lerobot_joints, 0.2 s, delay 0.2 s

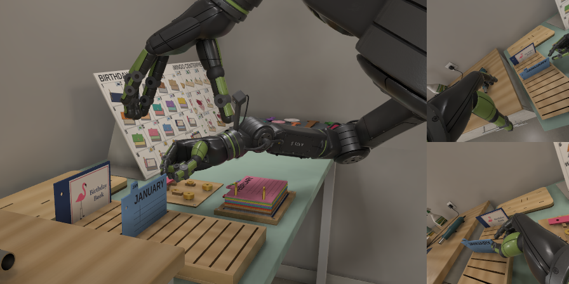R joints 44 33 -52 100 -139 29 -89, 569 1 76, 13 93 -34, 99 -14 0, 1, tips 15 35 125, 16 59 126, 6 43 74, -10 40 66, -21 39 60. L joints 113 60 -83 116 82 -88 56, 457 239 240, 0 0 -100, -100 0 0, 96, tips 15 12 123, 21 -106 124, 4 -106 125, -13 -107 122, -28 -104 102. Torso joints 334. Base. Camera 261 763 331, 27 -93 -23, -96 -29 2
{"right_j1.pos": 44.1, "right_j2.pos": 33.4, "right_j3.pos": -52.4, "right_j4.pos": 100.1, "right_j5.pos": -139.3, "right_j6.pos": 28.9, "right_j7.pos": -88.7, "right_grip.pos": 1, "right_thumb_x.pos": 14.6, "right_thumb_y.pos": 35.1, "right_thumb_z.pos": 124.6, "right_index_x.pos": 16.1, "right_index_y.pos": 58.6, "right_index_z.pos": 125.6, "right_middle_x.pos": 6.2, "right_middle_y.pos": 43.4, "right_middle_z.pos": 74.0, "right_ring_x.pos": -9.6, "right_ring_y.pos": 40.2, "right_ring_z.pos": 66.0, "right_little_x.pos": -21.5, "right_little_y.pos": 39.2, "right_little_z.pos": 59.5, "left_j1.pos": 113.1, "left_j2.pos": 60.3, "left_j3.pos": -83.1, "left_j4.pos": 116.4, "left_j5.pos": 81.6, "left_j6.pos": -88.4, "left_j7.pos": 55.8, "left_grip.pos": 100, "left_thumb_x.pos": 15.1, "left_thumb_y.pos": 12.0, "left_thumb_z.pos": 123.1, "left_index_x.pos": 21.1, "left_index_y.pos": -105.6, "left_index_z.pos": 124.2, "left_middle_x.pos": 4.0, "left_middle_y.pos": -106.2, "left_middle_z.pos": 125.3, "left_ring_x.pos": -12.5, "left_ring_y.pos": -106.9, "left_ring_z.pos": 121.5, "left_little_x.pos": -28.1, "left_little_y.pos": -104.4, "left_little_z.pos": 102.2, "t1.pos": 333.9, "forward.pos": 0.0, "left.pos": 0.0, "turn_left.pos": 0.0}

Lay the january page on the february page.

{"right_j1.pos": 43.2, "right_j2.pos": 30.2, "right_j3.pos": -51.9, "right_j4.pos": 98.5, "right_j5.pos": -142.2, "right_j6.pos": 29.6, "right_j7.pos": -87.6, "right_grip.pos": 1, "right_thumb_x.pos": 14.7, "right_thumb_y.pos": 35.7, "right_thumb_z.pos": 124.1, "right_index_x.pos": 16.0, "right_index_y.pos": 57.9, "right_index_z.pos": 125.2, "right_middle_x.pos": 6.2, "right_middle_y.pos": 43.4, "right_middle_z.pos": 73.7, "right_ring_x.pos": -9.6, "right_ring_y.pos": 40.2, "right_ring_z.pos": 66.0, "right_little_x.pos": -21.3, "right_little_y.pos": 39.2, "right_little_z.pos": 59.6, "left_j1.pos": 113.1, "left_j2.pos": 60.3, "left_j3.pos": -83.1, "left_j4.pos": 116.4, "left_j5.pos": 81.6, "left_j6.pos": -88.4, "left_j7.pos": 55.8, "left_grip.pos": 100, "left_thumb_x.pos": 15.1, "left_thumb_y.pos": 12.0, "left_thumb_z.pos": 123.1, "left_index_x.pos": 21.1, "left_index_y.pos": -105.6, "left_index_z.pos": 124.2, "left_middle_x.pos": 4.0, "left_middle_y.pos": -106.2, "left_middle_z.pos": 125.3, "left_ring_x.pos": -12.5, "left_ring_y.pos": -106.9, "left_ring_z.pos": 121.5, "left_little_x.pos": -28.1, "left_little_y.pos": -104.4, "left_little_z.pos": 102.2, "t1.pos": 333.9, "forward.pos": -0.1, "left.pos": 0.2, "turn_left.pos": 0.0}
